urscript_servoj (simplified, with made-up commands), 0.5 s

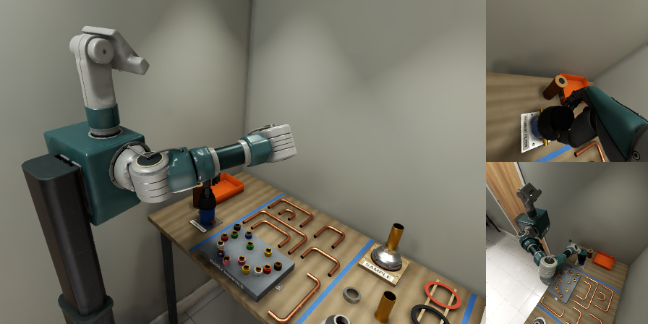R joints 99 31 -125 117 -137 38 -109, 464 24 1003, -2 0 -100, 74 68 -2, 44, tips 15 17 125, 24 76 126, 6 75 126, -10 40 66, -21 39 60. Torso joints 829. Base. Camera -329 -690 1711, 73 50 -47, 59 -81 5
servoj([1.7319, 0.5409, -2.1865, 2.0467, -2.3935, 0.6699, -1.9065])
rq_move(139)
set_thumb([0.015, 0.017, 0.125])
set_index([0.024, 0.076, 0.126])
set_middle([0.006, 0.075, 0.126])
set_ring([-0.010, 0.040, 0.066])
set_little([-0.021, 0.039, 0.060])
set_torso([0.829])
set_base([0.000, 0.000, 0.0000])

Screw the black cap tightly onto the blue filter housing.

servoj([1.6314, 0.4945, -2.0710, 2.0900, -2.4659, 1.0549, -1.5398])
rq_move(194)
set_thumb([0.018, 0.053, 0.114])
set_index([0.022, 0.056, 0.121])
set_middle([0.005, 0.056, 0.119])
set_ring([-0.010, 0.040, 0.063])
set_little([-0.021, 0.039, 0.057])
set_base([0.000, 0.000, -0.0003])
